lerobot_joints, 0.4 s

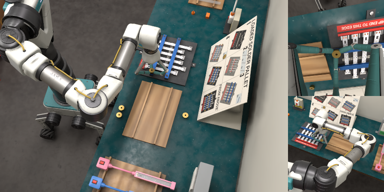R joints 85 31 -88 112 80 -90 38, 547 -45 10, 0 0 -100, 74 67 0, 19, tips 0 -15 166, 14 9 165, -14 8 166. Torso joints 283. Base. Camera 674 -792 1253, -10 45 -89, 99 15 -4
{"j1.pos": 84.7, "j2.pos": 31.4, "j3.pos": -88.2, "j4.pos": 111.9, "j5.pos": 80.0, "j6.pos": -90.2, "j7.pos": 38.0, "grip.pos": 11, "thumb_x.pos": 0.0, "thumb_y.pos": -14.7, "thumb_z.pos": 165.9, "index_x.pos": 14.0, "index_y.pos": 8.6, "index_z.pos": 165.3, "middle_x.pos": -14.5, "middle_y.pos": 8.2, "middle_z.pos": 165.9, "t1.pos": 283.3, "forward.pos": 0.0, "left.pos": 0.0, "turn_left.pos": 0.0}

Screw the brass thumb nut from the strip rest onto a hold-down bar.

{"j1.pos": 81.9, "j2.pos": 31.0, "j3.pos": -84.7, "j4.pos": 111.7, "j5.pos": 78.6, "j6.pos": -92.8, "j7.pos": 99.7, "grip.pos": 3, "thumb_x.pos": 0.0, "thumb_y.pos": -7.5, "thumb_z.pos": 161.9, "index_x.pos": 2.7, "index_y.pos": 3.0, "index_z.pos": 158.9, "middle_x.pos": -4.9, "middle_y.pos": 3.1, "middle_z.pos": 161.0, "t1.pos": 282.5, "forward.pos": 0.0, "left.pos": 0.1, "turn_left.pos": 0.0}
